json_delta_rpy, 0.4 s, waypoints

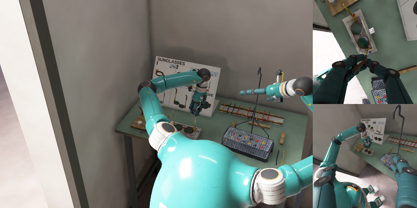R 335 -29 483, 23 78 -58, 78 -51 -37, 126, tips 0 -75 146, 12 74 147, -12 74 147. L 461 327 158, -8 9 -99, 96 -24 -10, 0, tips 0 8 145, 12 -8 147, -12 -2 144. Base. Camera -856 -442 1312, 64 50 -58, 60 -80 -3

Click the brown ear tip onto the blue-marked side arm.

{"right": {"position": {"x": 0.5, "y": -0.4, "z": -0.1}, "rotation": {"roll": 0.0, "pitch": 0.1, "yaw": 0.0}}, "left": {"position": {"x": 0.5, "y": 0.0, "z": -4.4}, "thumb": {"thumb_x": 0.0, "thumb_y": -6.9, "thumb_z": -2.9}, "index": {"index_x": 0.0, "index_y": 11.0, "index_z": -5.0}, "middle": {"middle_x": 0.0, "middle_y": 1.1, "middle_z": -0.4}}, "base": {"forward": -0.6, "left": -0.3, "turn_left": 0.0}}
